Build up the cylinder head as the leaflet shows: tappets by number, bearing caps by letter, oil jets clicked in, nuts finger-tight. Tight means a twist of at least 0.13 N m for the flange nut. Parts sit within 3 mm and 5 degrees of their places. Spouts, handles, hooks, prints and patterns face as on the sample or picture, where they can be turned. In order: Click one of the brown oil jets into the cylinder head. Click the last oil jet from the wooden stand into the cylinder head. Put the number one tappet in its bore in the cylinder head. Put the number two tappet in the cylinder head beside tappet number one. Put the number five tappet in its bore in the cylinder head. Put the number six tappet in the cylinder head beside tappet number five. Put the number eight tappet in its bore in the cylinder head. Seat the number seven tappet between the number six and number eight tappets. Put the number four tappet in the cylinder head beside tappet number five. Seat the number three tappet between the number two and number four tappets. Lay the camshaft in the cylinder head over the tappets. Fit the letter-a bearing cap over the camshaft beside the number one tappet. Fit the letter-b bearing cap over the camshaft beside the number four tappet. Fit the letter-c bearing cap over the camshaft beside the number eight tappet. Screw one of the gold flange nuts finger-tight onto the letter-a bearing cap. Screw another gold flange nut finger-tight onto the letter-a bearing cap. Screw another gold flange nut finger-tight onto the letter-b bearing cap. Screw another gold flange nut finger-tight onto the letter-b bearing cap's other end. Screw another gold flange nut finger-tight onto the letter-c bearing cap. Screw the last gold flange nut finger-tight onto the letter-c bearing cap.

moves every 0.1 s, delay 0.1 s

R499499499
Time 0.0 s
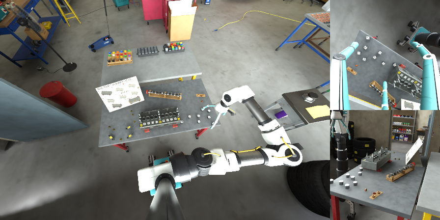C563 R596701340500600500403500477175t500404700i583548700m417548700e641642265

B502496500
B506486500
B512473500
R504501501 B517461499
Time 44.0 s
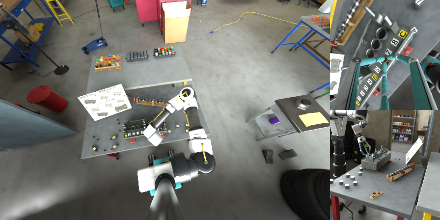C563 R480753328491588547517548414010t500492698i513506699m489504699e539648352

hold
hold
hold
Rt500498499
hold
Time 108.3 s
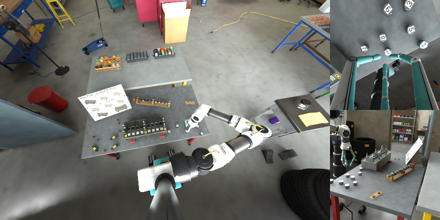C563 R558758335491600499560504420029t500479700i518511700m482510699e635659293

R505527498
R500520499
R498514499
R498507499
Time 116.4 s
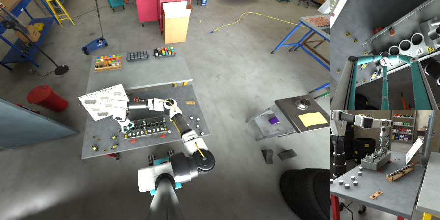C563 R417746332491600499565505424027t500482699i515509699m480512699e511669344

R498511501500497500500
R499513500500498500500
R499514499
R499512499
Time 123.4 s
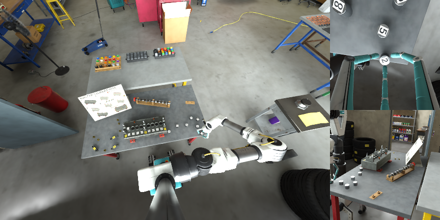C563 R595779328500600500599500483042t500472699i524514699m476514700e641653272

Rt500505500i496498500m505498500
hold
Rt500505500i496498500m505497500
Rt500505500i496498500m504497500
Rt500505500i496498500m504497500
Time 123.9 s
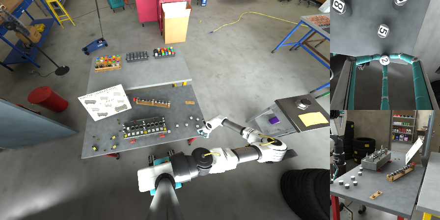C563 R595779328500600500599500483031t500478699i519511699m481511700e641653272

Rt500499500i496498500m500499500
Rt500504499i494496498m506496498
R499498499t500511496i486492495m515491494
R498494499t500517495i482489493m521489492
R496488499t500513496i485491495m517491494
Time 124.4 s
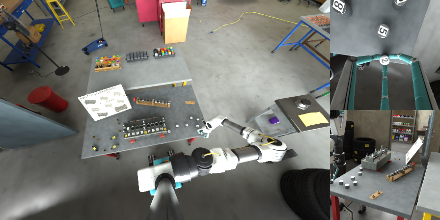C563 R595779328500600500599500483028t500479699i518510699m482510700e641653272

R488480500501498500500i485491494
R478473500501496500500
R462467500500494499500t500513496i484490494m517490494
R448463501500492500500t500514496i481489493m519489493
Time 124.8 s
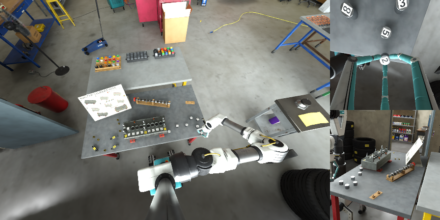C563 R592774328500600500599500485027t500480699i518510699m483510699e641653271

R435463502500489500500t500516495i479487492m522487492
R428465502500487500500t500517495i478487491m523487491
R424466502500486500500
R423467501500487500500
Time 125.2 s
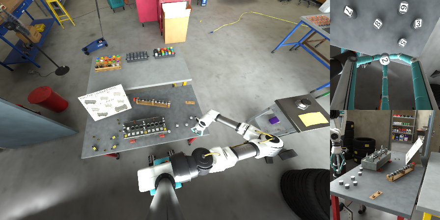C563 R574762329500600501600500496027t500480699i518510699m483510699e639655280

R422467501500487500500e471510569
R422467501500487500500
R422467502500486500500
R422467501500486500500
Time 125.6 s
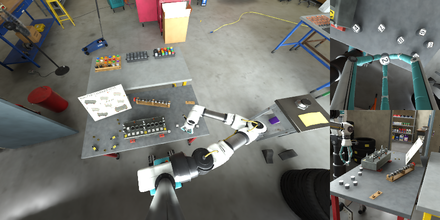C563 R548752329500600501599500511027t500480699i518510699m483510699e630660303

R422467501500486500500
R422468501500487500500e436497565
R422469501500487500500e431492559
R422470501500487500500e426491552
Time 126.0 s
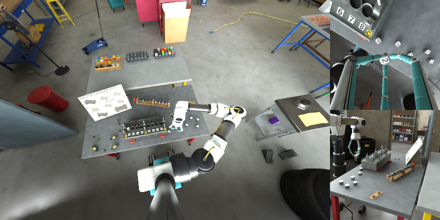C563 R523741330500600501596500527027t500480699i518510699m483510699e610661328

R420473501500486500500e423490546
R419477501500486500500
R418482501500485500500
R418485501500486501500
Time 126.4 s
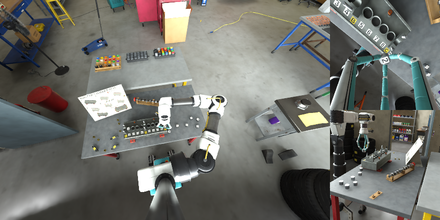C563 R498732331501600500591499541027t500480699i518510699m483510699e584657345

R418488501500486501500
R417490501500486501500
R418495501500485501500
R419501501501485501500
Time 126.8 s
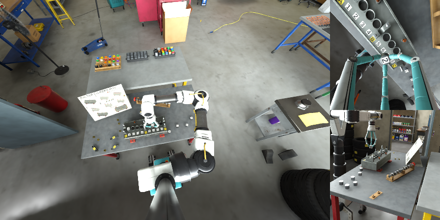C563 R471728332501600500583499556027t500480699i518510699m483510699e556655352

R421511501501486501500
R423520501501487501500
R429529501501488501500
R437535501500489501500
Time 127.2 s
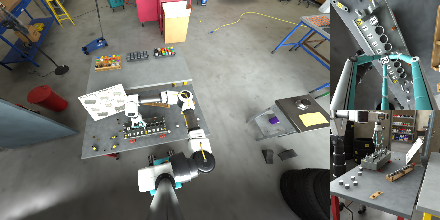C563 R445730333501600500573499569027t500480699i518510699m483510699e531657351

R451536501501491501500
R464532501501494501500
R479525500501496501500
R490517500
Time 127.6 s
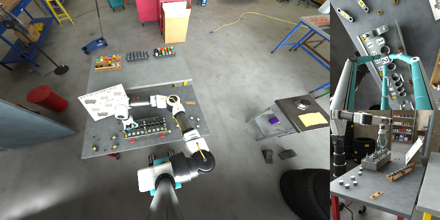C563 R428742333501600500565500576027t500480699i518510699m483510699e515663346

R496509499
hold
hold
hold
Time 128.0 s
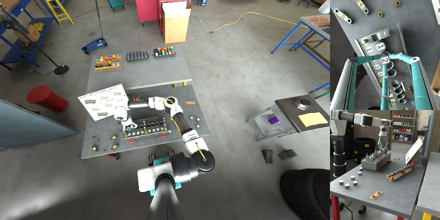C563 R425746334500600500563500577027t500480699i518510699m483510699e513665345

hold
R500499499
hold
Ri477487490m522486491
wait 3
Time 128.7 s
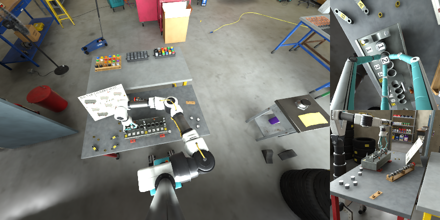C563 R425746334500600500563500577027t500480699i517510699m483510699e513665345

hold
R500499498
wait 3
R500501499
R500504499500499500500
R500508499
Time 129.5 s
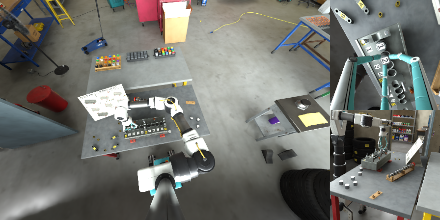C563 R425747333500600500563500577027t500480699i517510699m483510699e513665345

R499511499
R499513499
R499514499
R500512499
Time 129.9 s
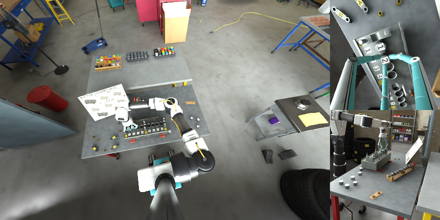C563 R425750334500600500563500578027t500480699i517510699m483510699e513667345

R500508499i478486491m523488491
R499504499
hold
hold
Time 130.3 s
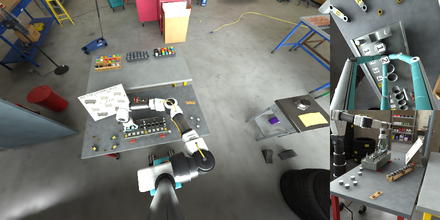C563 R425753334500600500563500578027t500480699i517510699m483510699e513669345

Rt500512496i483490494m517490494
Rt500504499i494496498m506497498
R499499499t500499500i501500500m499500500
R499495498t500499500i501501500m499501500
R499485498t500498500i501501500m499501500
R500473498i501501500m499501500
R503459499
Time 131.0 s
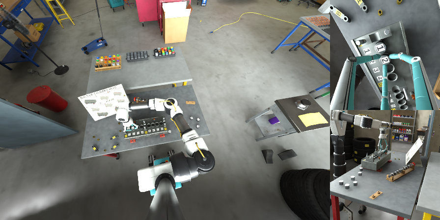C563 R425752333500600500563500578032t500478699i519511699m481511699e513668345

R509450500500502499500m498501500
R520446500500505500500t500499500i501500500
R533448501500509500500
R550457502500513500500
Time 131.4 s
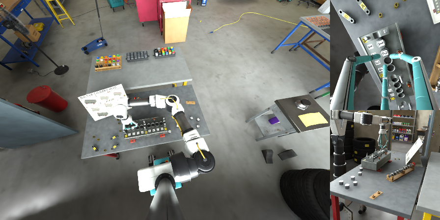C563 R428737334500600500564500577034t500477699i520512699m479512699e516661347

R563468503500516499500
R573479504499519499500
R577486504499520499500
R580492504499521499500
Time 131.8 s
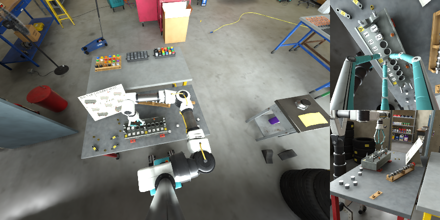C563 R447725335500600501576500565035t500476699i520512699m479512699e534654352

R580496504500521499500
R580498504500521499500
R580499503500521499500e583498486
R580499503499521499500
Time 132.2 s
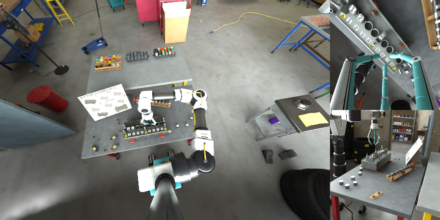C563 R473724337499600501589500545035t500476699i520512699m479512699e560654352

R580500503499521499500
R579504504499521499500
R578508504500520499500
R576515504500520499500
